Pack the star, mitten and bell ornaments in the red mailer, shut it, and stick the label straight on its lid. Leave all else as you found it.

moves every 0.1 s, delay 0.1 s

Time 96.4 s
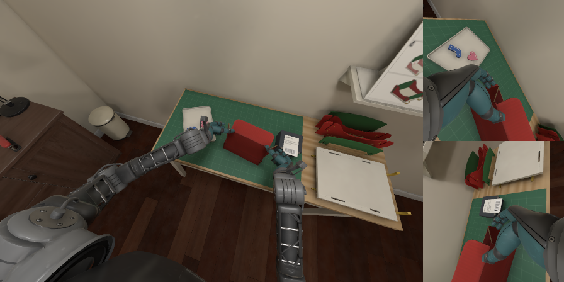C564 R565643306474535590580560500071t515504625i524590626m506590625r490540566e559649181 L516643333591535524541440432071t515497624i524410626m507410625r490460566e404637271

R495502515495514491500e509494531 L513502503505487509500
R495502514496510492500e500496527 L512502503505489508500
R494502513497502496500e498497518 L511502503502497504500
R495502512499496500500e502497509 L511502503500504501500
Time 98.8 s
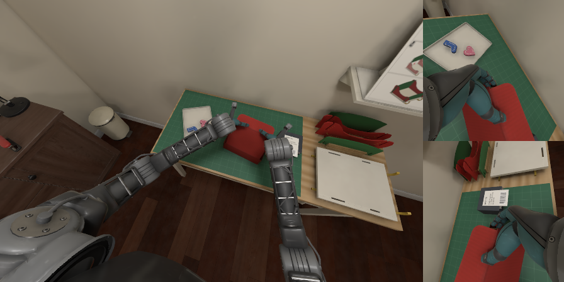C564 R565653329478557579576561477073t516502624i524590626m506590625r490540566e565640211 L534653346580556522558439446074t516499624i524410626m506410626r491460566e434636280

R508515505498503504500e502497504 L502515508495497500500t497496500m500500499
R504514503500500500500t496506500 L501514505500500500500
R501513501501496495500t496506501 L500512502506503502500t497495500
R498511498501494489500 L500511498510505504500
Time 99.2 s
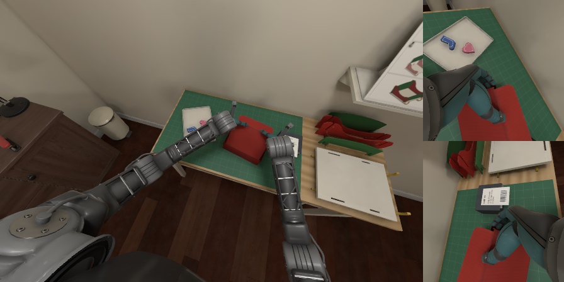C564 R567658331478557579574563475072t516503624i524590626m506590625r490540566e567638213 L535658349579557521559437449073t515498624i524410626m506409625r490460566e436636281

R496508497502493486500 L501507495512507505500t500499501m500501501
R496506498503493485500 L500505495513508505500t502502501
R497507497503492486500t500501500m500499501 L499505495514508505500t502502500
R497507496502491487500 L499506495513509504500m500502500e484500501
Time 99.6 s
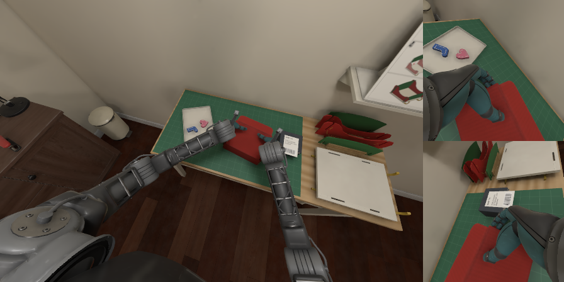C564 R566661330481559579587548485069t513506625i524590626m506590625r490540566e569639210 L535661348577559524557452433071t514496625i524410626m506409626r490460566e433637280

R498507496503490487500e505504487 L499506495512510503500
R498506497504489487500t500501500 L497505496512511503500
R499506495504489489500t499500500m500501500 L497506496511511502500
R500504496502493493500 L498504497507507501500m500500499
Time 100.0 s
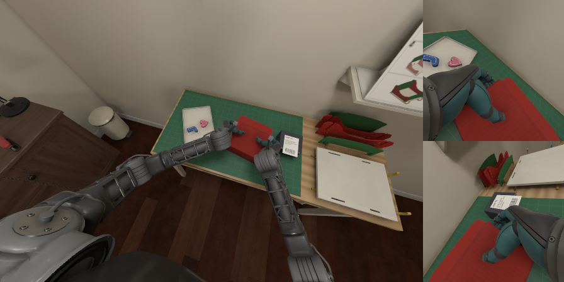C564 R565664328480558579595531501071t515505625i524591626m506590626r490540566e572640204 L534664346577559523548469418071t515496624i524409626m506411625r490460566e426637280

Ri499499500 Li500501499m500499500
Rt499501500
hold
R500501500 Li500502500
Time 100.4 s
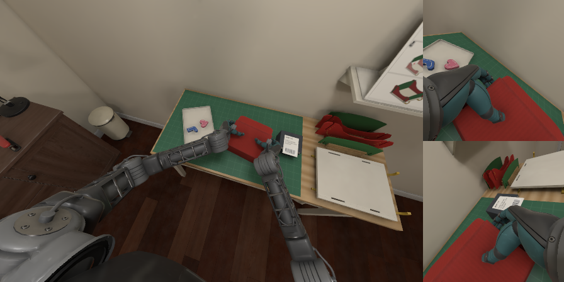C564 R565664328479558578596528506072t515504625i523591626m506590626r490540566e574640202 L533664345578558522545473415072t515496624i524409625m506410625r490460566e423636280

Rt499499500i500501500m500502500 Lt500502500i500500501m500498500
R501501500500501499500 L498499501500499500500
R502501500499502498500t499498500 L496498502501498501500
R501500500498502497500 L495498503501498502500
R500500501498502497500 L496499503501498503500
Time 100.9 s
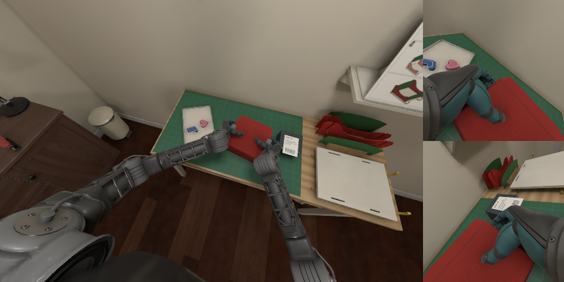C564 R565664328480559578596527504075t516501625i524591626m506592626r490540566e574640202 L532664346578558524546473415075t515498624i524408626m506408625r490460566e423636280

L499502504499498504500
R501499499t498501500 L501505504498498505500
R512494488 L501501502503495509500
R522488476500499499500t498501500 L500496498509492514500
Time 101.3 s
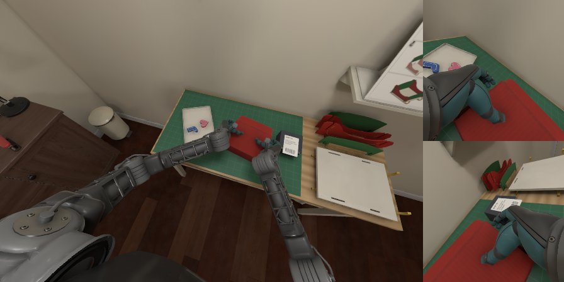C564 R566664327483561578597524502076t515501624i524591626m506592626r490540566e573640203 L532665347574563525550475417075t515499624i524408626m506408625r490460566e425636281

R521487467500495494500t501501500e526495467 L502492495513494518500e520496505
R510489465500491488500e527492465 L503490496515496520500e520493508
R491496470499485481500e522492468 L503490498516497521500e520494507
R476503474498480475500e517493474 L503491497517499520500t499498500e519495505
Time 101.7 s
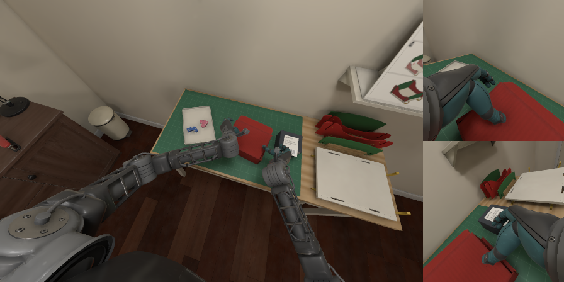C564 R573660315483562577598516509075t514502624i524591626m506592626r490540566e582639190 L531662347554573542559502419076t516499624i524409626m506408625r490460566e433635283

R469506478498479473500e513494480 L504492498516504519500e512494507
R467507481499479473500e511494484 L506493500513509519500e504492510
R467509484499478473500e509494489 L508495503510516519500t498498500e495490513
R467511487498478474500e508494493 L510495504508522519500e487487516
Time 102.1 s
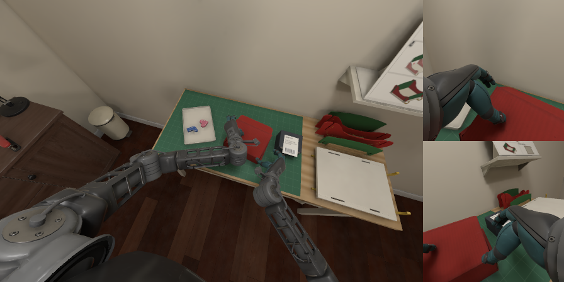C564 R561662305487570571590479538075t515502624i524591626m506592626r490540566e589636181 L533658346536575556549535421076t516499624i524409626m506408625r490460566e438632286

R466512490498479474500e506496499 L510496503508524519500e485485517
R465514493498479473500 L511497502507525519500
R465516496498478473500 L513499502501526520500
R464517498498478474500 L514501503495526522500
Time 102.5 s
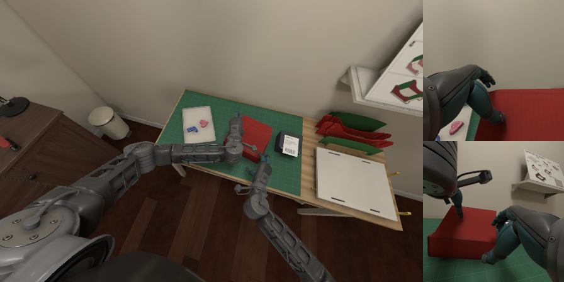C564 R547667299494575566559449563075t515502624i524591626m506592626r490540566e591634180 L537656347533578553508553416075t515498624i524409626m506408625r490460566e432626292

R463519502498479474500 L515502503493526523500e499473521
R464521507499480476500 L514503501494524523500
R471521516499486484500e490504524 L508502500496516515500t499501501
R480519521499494493500e486506525 L503500500
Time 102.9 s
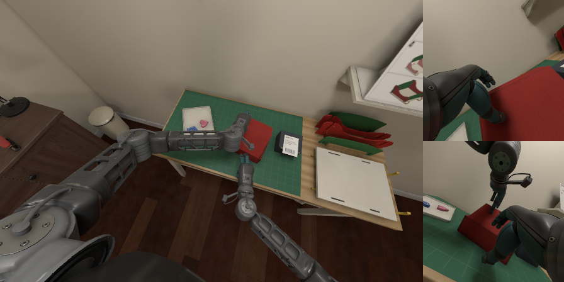C564 R532675300504577564514436575075t515502624i524591626m506592626r490540566e589635186 L543658347521591535461541418074t515497624i524409626m506408625r490460566e432616301

R489511515
hold
R501500499500500500500
Lt500500499
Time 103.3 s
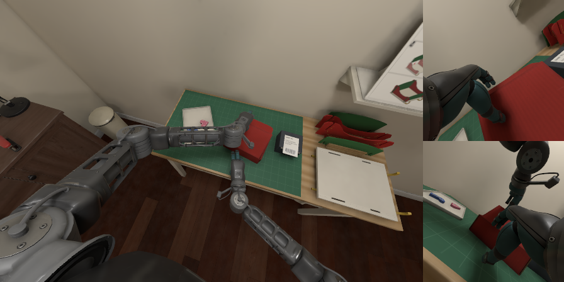C564 R526680306505577564506436576075t515502624i524591626m506592626r490540566e585637193 L543658347518593532454537419075t514498625i524409626m506408625r490460566e432614302

R500500501t500505500i500495500m500495500 L501501501499500501500
R499501505500501500500t500511500i500489500m500489500 L503502504495500507500t501500499
R499502509500502500500t500511500i500489500m500488500 L506503507490500512500
R500502512t500511500i500489500m500488500 L506503507488500512500t501500500
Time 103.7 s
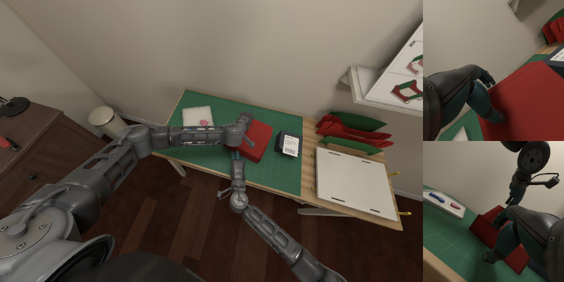C564 R526681306506577564506436576065t515507625i523586626m506587626r490540566e585637194 L544658348515595529453533418075t514498624i524409626m506408625r490460566e434613302

R500502512t500510500i500489500m500489500 L503505504488500510500
R499502511t500509500i500495500m500494500 L499508499490500508500i500499500
R499502510t500502500i500496500m500495500 L498509496492500506500
R499502510t500503500 L496509494494499504500
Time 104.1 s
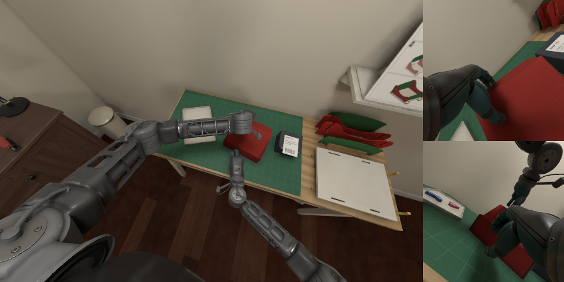C564 R526682311507577564507436576039t515520625i523573626m506573626r490540566e582638197 L544661349500599513449511415076t515499624i524408626m506408625r490460566e442609304

R500503510t500503499i500496499m500496499 L496508493496500502500i500501500
R500503507t500502500i500499500m500500499 L495509491m500501500
R499503504 L495508491501500500500i500502500
R500502502i500501500 L495507490503500499500m500502500e491503500
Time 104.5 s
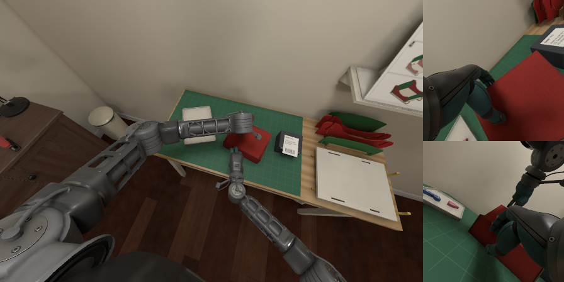C564 R526683315507577564507436576032t515523624i523570625m506570625r490540566e580638199 L543664346496600507449504414077t515499624i524406625m506407625r490460566e442610303

R501503502m500502501 L495506491503500498500i500503500e490502500
R501503503 L496504494i500504500
R501504503 L498505496m500503500
Rm500504502 L500506499497500502500i500505501m500504500r501500499
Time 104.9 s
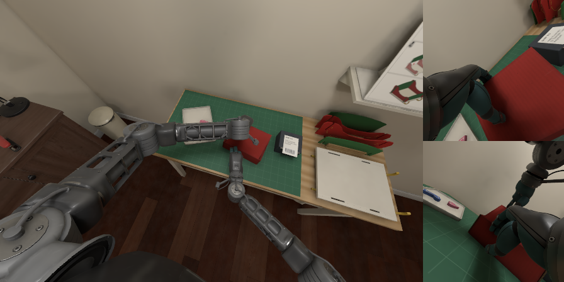C564 R525683316507576565507435576033t515522625i524571625m506569624r490540566e579638200 L541665343498599511449508414078t515499624i524406625m506406625r490459567e439611303

R502503503 L501507502494500503500i500505501
Rm500505502 L502507504492500504500i500506501r501500500
L502507504492500504500m500504500
Rm500505502 L503507504493500504500
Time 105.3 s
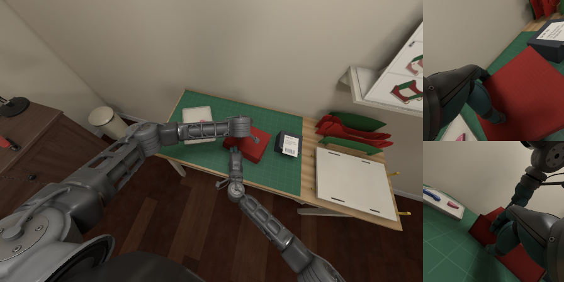C564 R525683316507576565507435576033t515522625i524571625m506570625r490540566e579638200 L541668344494600504449501414077t515499624i524407625m506407625r491460566e442611303

L503506504493500504500m500504499
L503506505493500504500i500505500r499500500
L503505505494500504500m500504500
L502503503
